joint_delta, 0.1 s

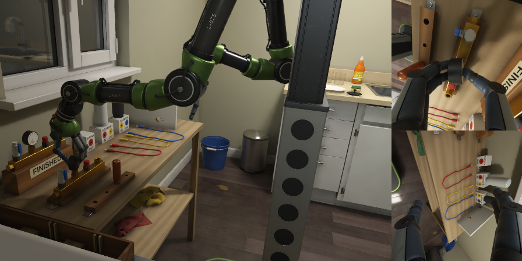R joints -31 -24 132 2 -111 31, 352 -107 1048, 61 0 -80, 80 0 61, 126, tips 0 -75 146, 12 74 147, -12 74 147. L joints 4 13 74 -5 -57 -171, 574 258 911, -16 -3 -99, 97 19 -17, 17, tips 0 17 144, 12 -19 146, -12 -15 145. Torso joints 813. Base. Camera -87 1045 1377, 28 -90 -34, -95 -32 5

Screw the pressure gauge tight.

R500500500500501500500i500500500m500500500 L498501501486495529487i500500500m500500500 B500500500
